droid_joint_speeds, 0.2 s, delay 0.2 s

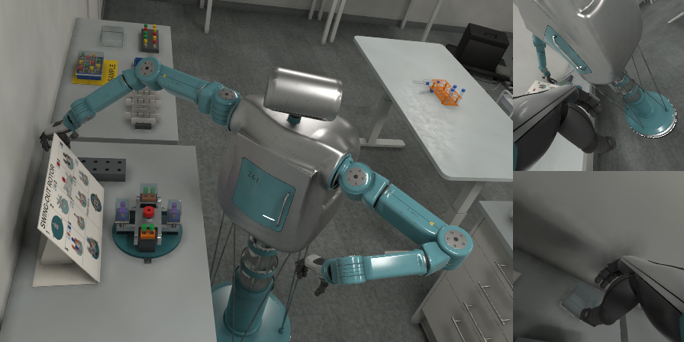R joints 87 91 -125 63 72 -26 59, 296 -781 84, -1 0 -100, 47 -88 0, 56, tips 15 11 124, 21 82 125, 4 83 125. L joints 55 89 -63 133 117 -69 -76, 240 275 203, 0 0 -100, 36 93 0, 53, tips 15 -13 124, 21 -81 125, 4 -81 125. Torso joints 404. Base. Camera 1151 488 1329, -68 -35 -64, -58 80 18

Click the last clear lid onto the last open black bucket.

[-0.40, -0.33, -0.17, -0.31, 0.25, 0.37, 0.26, 0.64, 0.000, 0.047, 0.000, 0.000, -0.047, 0.000, 0.000, -0.047, 0.000, 0.00, 0.01, 0.00, 0.01, 0.00, 0.01, -0.01, 0.45, 0.000, 0.000, 0.000, 0.000, 0.000, 0.000, 0.000, 0.000, 0.000, 0.000, 0.000, 0.000, 0.00]
